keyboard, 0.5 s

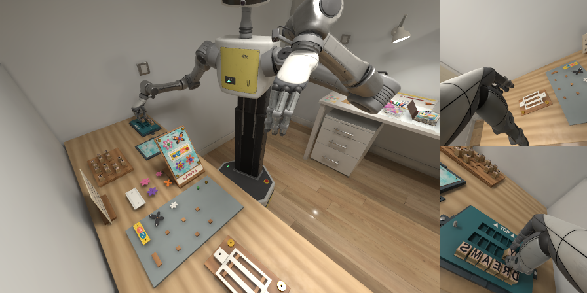R -598 662 1174, 1 100 1, -77 1 -64, 4, tips 16 36 134, 17 64 136, 7 48 68, -11 47 60. L 141 238 410, 0 100 0, 52 0 85, 104, tips 9 10 133, 25 -112 135, 7 -113 135, -11 -113 131. Base. Camera 712, -3 63 78, 100 4 0

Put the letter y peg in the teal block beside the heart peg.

R> a3 f5 s3 i4 l5 z3 thumb -2 -12 3 index -2 12 3
